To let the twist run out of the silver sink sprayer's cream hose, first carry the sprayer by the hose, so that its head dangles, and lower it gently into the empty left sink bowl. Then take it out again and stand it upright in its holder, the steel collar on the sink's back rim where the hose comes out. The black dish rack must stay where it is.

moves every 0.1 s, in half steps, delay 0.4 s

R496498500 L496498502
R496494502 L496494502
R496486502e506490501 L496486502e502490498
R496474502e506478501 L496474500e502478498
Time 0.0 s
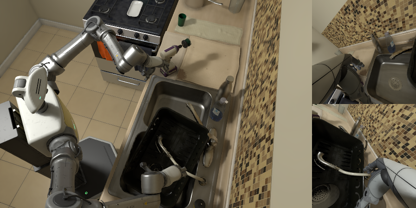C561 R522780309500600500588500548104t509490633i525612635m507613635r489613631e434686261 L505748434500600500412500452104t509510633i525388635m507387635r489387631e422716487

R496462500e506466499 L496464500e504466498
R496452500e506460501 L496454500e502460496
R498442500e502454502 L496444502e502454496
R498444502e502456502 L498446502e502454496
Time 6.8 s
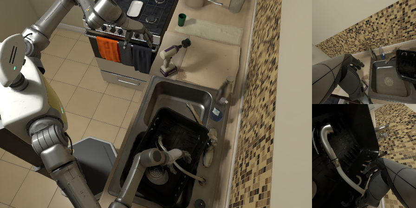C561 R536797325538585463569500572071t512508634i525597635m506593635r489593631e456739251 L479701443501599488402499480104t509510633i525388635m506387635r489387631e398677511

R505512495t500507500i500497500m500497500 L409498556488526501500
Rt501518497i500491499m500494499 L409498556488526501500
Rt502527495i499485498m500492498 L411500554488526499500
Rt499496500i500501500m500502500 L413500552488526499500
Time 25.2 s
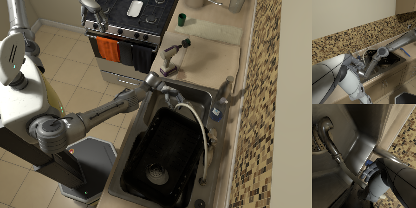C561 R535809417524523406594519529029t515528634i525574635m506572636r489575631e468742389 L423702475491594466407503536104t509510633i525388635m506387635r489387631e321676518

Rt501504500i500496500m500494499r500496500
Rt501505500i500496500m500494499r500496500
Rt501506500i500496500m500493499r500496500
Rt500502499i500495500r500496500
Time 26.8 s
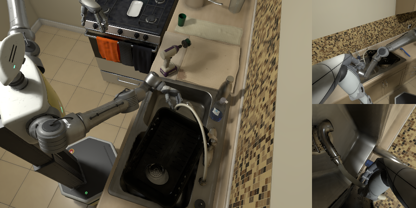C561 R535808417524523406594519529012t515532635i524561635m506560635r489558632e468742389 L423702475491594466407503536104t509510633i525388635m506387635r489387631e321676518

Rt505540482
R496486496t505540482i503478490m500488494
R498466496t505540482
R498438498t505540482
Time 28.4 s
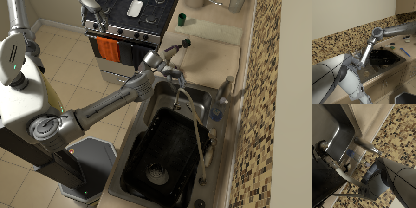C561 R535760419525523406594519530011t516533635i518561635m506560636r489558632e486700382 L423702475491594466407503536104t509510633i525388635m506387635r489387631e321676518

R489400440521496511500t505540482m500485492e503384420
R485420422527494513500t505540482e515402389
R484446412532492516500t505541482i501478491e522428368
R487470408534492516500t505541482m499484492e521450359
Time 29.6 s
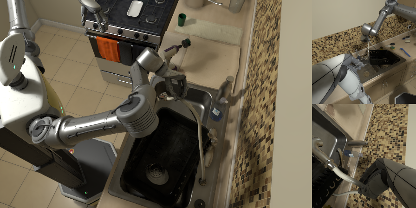C561 R531725384525569432583520551011t516534635i524559636m507562637r489552629e490652325 L423702475491594466407503536104t509510633i525388635m506387635r489387631e321677518

R514554429525494513500t506543480i496477489
R516556435523494513500t506543480
R517556442521494511500t506543480e474532434
R519558444519496508500t506543481e474528445
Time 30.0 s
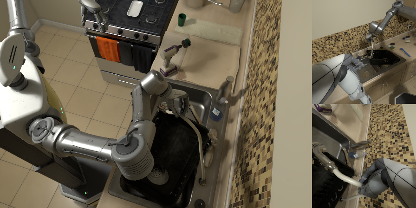C561 R532733368521583449579517559011t516533635i524559636m507562638r489552629e488659297 L423702474491594466407503536104t509510633i525388635m506387635r489387631e321677518

R519558446519496508500t506543481
R518558448521496511500t506543481i493478490
R519558446521496511500t506543481
R517558446519496508500t506544481
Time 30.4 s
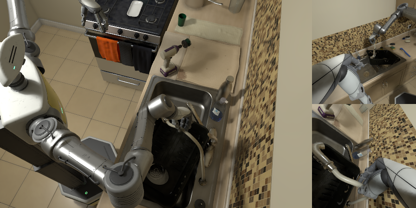C561 R536746356516591463574514565010t516533635i527557636m507561638r489552629e482667278 L423702474491594466407503536104t509510633i525388635m506387635r489387631e321677518

R517558446519496508500t506544480m498482491
R518558448519494510500t506545480m498481491
R518558448519496510500t506545480
R518558448519496508500t506545480i494478489r500501501
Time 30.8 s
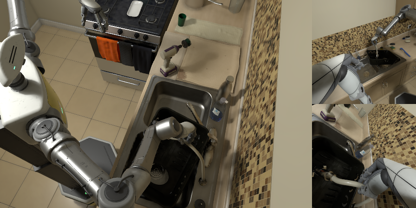C561 R540759345511596476572510569010t515532636i526557636m507561638r489552629e477673268 L423702474491594466407503536104t509510633i525388635m506387635r489387631e321677518

R516558448519496510500t506546479
R516550454521498511500t506546479
R517530462523502509500t506546480
R516518470523506509500t506545480
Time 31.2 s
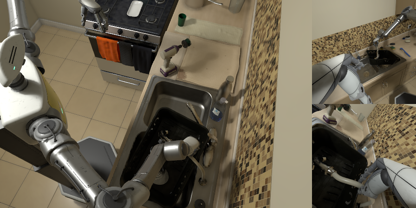C561 R544771335505599488569505573010t515532636i526557636m501558637r489549627e474678263 L423702474491594467407503536104t509510633i525388635m506387635r489387631e321677518

R517506476525512509500t506545480e506516501
R514500482529514511500t506545480e498538486
R515496480533516514500t506545480m505484492e494550479
R516492482535516514500t506545480
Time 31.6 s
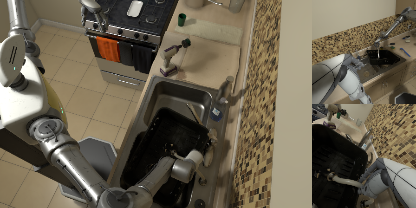C561 R548781326499600504568498574010t515532636i525558636m501559637r488549628e474680263 L423702474490594467407503536104t509510633i525388635m506387635r489387631e321677518

R516492480535516514500t506545480
R516494482535516514500t506545480i495476489m498482492e496558485
R516494484535516514500t506545480e494562485
R516494482535516514500t506546479e495564487
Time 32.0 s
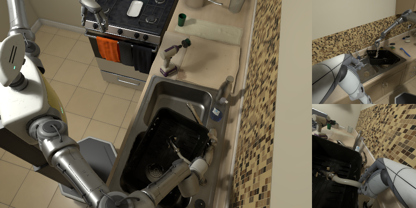C561 R552782322493596525575489565010t515533636i525558636m505560638r489551629e474685260 L423702474491594467407503536104t509510633i525388635m506387635r489387631e321677518

R518492480535516512500t506546479i495477489m497481491e493560491
R516494482535516512500t506547479e495562493
R516492484533516514500t506547479e489570493
R516490484533516514500t507547479e491570495
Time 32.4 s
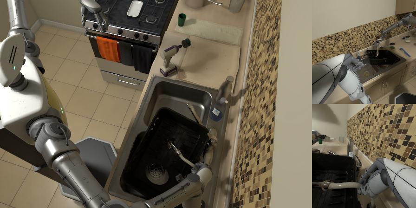C561 R556781319488587548583482552010t515532636i524556636m508560638r488552629e472696256 L423702474491594467407503536104t509510633i525388635m506387635r489387631e321677518

R514490482535516514500t507547479e486568496
R514488484535516512500t507547479e492566501
R514486484535516512500t507547479e490560503
R514488484535518514500t507547479e491558505
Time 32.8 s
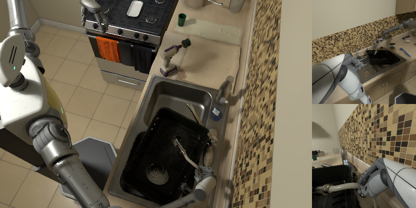C561 R560779316488572568590480538010t515531636i526555636m510560638r489552629e470709254 L423702474490594467407503536104t509510633i525388635m506387635r489387631e321677518

R512490485533516514500t507548479e491556507
R512488487531514512500t507548479e493550509
R509490491525512509500t507548479e493538507
R505492493519510506500t507548479e495526505
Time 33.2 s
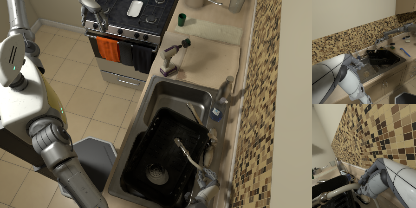C561 R564777313491552585596480522010t515531636i525555636m510560638r489552629e467721253 L423702474490594467407503536104t509510633i525388635m506387635r489387631e321677518

R500492496t507548479e498514504
R498496500504502502500t507548479
Rt507548479
Rt507548479
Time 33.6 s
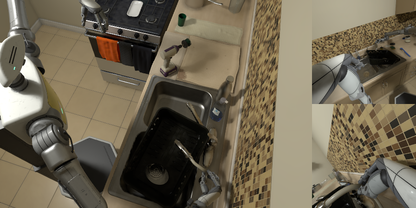C561 R567775311497535594598484509010t515531636i526555636m510560638r489553629e464731254 L423702474490594467407503536104t509510633i525388635m506387635r489387631e321677518

Rt507548479
Rt507548479
R496496502t507548479
R495496505t507548479
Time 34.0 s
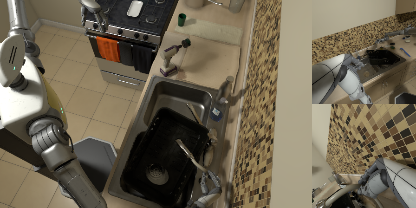C561 R568775310498532595599485507010t515531636i526555636m510560638r489553629e464733254 L423702474490594467407503536104t509510633i525388635m506387635r489387631e321677518

R495494507t507548479
Rt507548479
Rt507548479
R496496500502500502500t507548479
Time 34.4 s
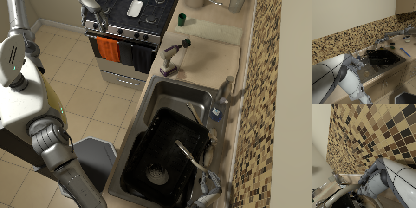C561 R568775310498532595599485507010t515531636i526555636m510560638r489553629e464733254 L423702474490594467407503536104t509510633i525388635m506387635r489387631e321677518

Rt507548479
Rt507548479
Rt507548479
R498506502498500502500t507548479
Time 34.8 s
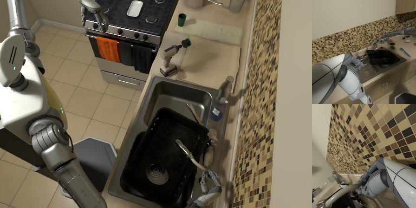C561 R568774311498532595599485507010t515531636i526555636m510560638r489553629e464733254 L423702474490594467407503536104t509510633i525388635m506387635r489387631e321677518

R498520502496500502500t507548479e503520510
R498532500494500501500t507548479e500532514
R498538500492502501500t507548479e497530512
R498538500492502501500t507548479e498532514
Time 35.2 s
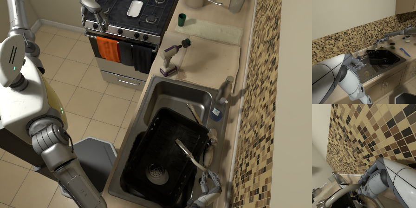C561 R568775311498532595599485507010t515531636i526555636m510560638r489553629e464733254 L423702474490594467407503536104t509510633i525388635m506387635r489387631e321677518

R498536502492502501500t507548479e498532514
R498536500492502501500t507548479e498530514
R498536500492502501500t507548479e498530516
R496538500492502501500t507548479e498530516
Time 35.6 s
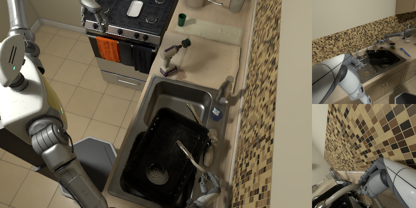C561 R568782311498537593599486507010t515531636i526555636m510560638r489553629e463738256 L423702474490594467407503536104t509510633i525388635m506387635r489387631e321677518

R498536500492502501500t507548479e500528518
R498534500490502501500t507548479e500522514
R498528502490502501500t507548479e503510508
R498524502488502501500t507548479
